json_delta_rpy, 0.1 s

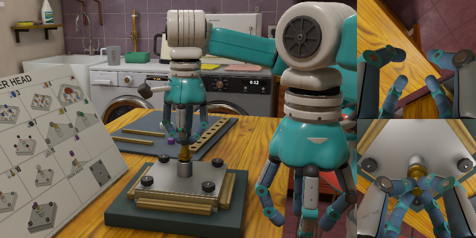R 445 -33 140, 1 0 -100, -43 -90 0, 7, tips 0 -9 122, 10 0 122, 0 11 122, -10 0 122. L 380 303 144, 1 0 -100, -91 41 -1, 38, tips 0 26 123, 26 0 123, 0 -26 123, -26 0 123. Base. Camera 606 666 383, -20 -94 -27, -98 21 -1

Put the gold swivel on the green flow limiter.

{"right": {"position": {"x": 0.1, "y": 0.3, "z": -3.1}, "grip": 0.00}, "left": {"grip": 0.31}}
